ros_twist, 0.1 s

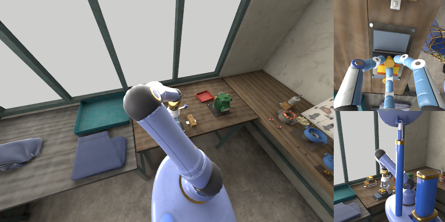R 441 56 85, 0 0 -100, -97 23 0, 24, tips 0 -20 146, 18 10 146, -17 10 146. Base. Camera 15 143 756, 61 -7 -79, -11 -99 0

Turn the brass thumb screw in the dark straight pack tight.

twist: {linear: {x: 0.000, y: 0.000, z: 0.000}, angular: {x: 0.00, y: 0.00, z: 0.00}}
gripper: {position: 0.035}
thumb: {thumb_x: 0.000, thumb_y: -0.028, thumb_z: 0.007}
index: {index_x: 0.015, index_y: 0.011, index_z: 0.003}
middle: {middle_x: -0.023, middle_y: 0.016, middle_z: 0.000}
cmd_vel: {linear: {x: 0.000, y: 0.000}, angular: {z: 0.00}}
